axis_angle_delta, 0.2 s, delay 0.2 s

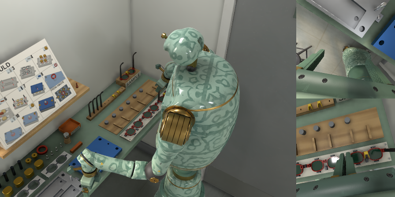R 257 -481 929, 40 -14 -91, -33 -94 0, 4. L 387 263 910, 0 0 -100, 0 -100 0, 110. Base. Camera -93 1138 2321, 18 -73 -66, -97 -26 1

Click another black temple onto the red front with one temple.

right position: 0.0 0.0 0.0; rotation: -0.24 0.97 0.00 0.5; gripper: 1.9
left position: 0.0 0.0 0.0
base: 0.0 0.0 0.0
